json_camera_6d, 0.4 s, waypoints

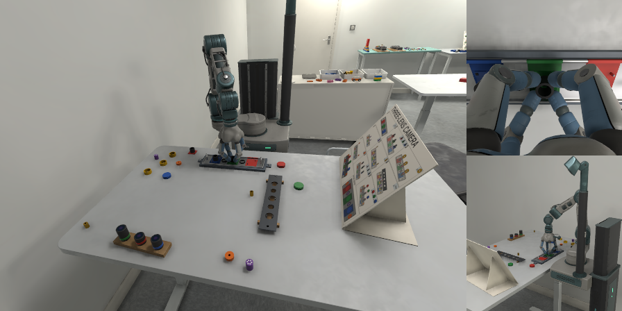R -2 6 1019, 7 86 51, 52 41 -75, 23, tips 0 -20 156, 21 0 156, 0 22 157, -20 0 156. Base. Camera 568, -7 -85 -52
{"arm": {"position": [-0.002, 0.006, 1.019], "rotation": [0.851, -0.316, 0.420, 0.521, 0.408, -0.750], "gripper": 0.023, "thumb": [0.000, -0.020, 0.156], "index": [0.021, 0.000, 0.156], "middle": [0.000, 0.022, 0.157], "ring": [-0.020, 0.000, 0.156]}, "base": [0.000, 0.000, 0.000]}

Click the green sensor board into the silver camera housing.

{"arm": {"position": [-0.017, -0.022, 1.013], "rotation": [0.846, -0.321, 0.426, 0.529, 0.411, -0.742], "gripper": 0.038, "thumb": [0.000, -0.029, 0.157], "index": [0.029, 0.000, 0.157], "middle": [0.000, 0.028, 0.158], "ring": [-0.028, 0.000, 0.157]}, "base": [0.000, 0.000, 0.000]}
